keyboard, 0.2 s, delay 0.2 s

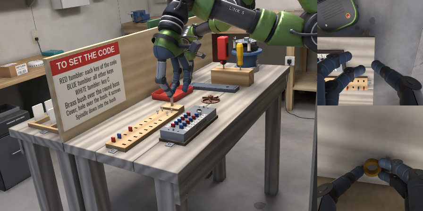R 119 472 1717, -9 99 6, -33 2 -94, 23, tips 0 -19 145, 12 22 146, -12 20 146. L 10 258 814, 0 100 0, -63 0 -78, 20, tips 0 11 145, 12 -38 147, -12 -15 147. Base. Camera 490, -3 34 94, 100 10 0

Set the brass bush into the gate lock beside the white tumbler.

R> r13 x16
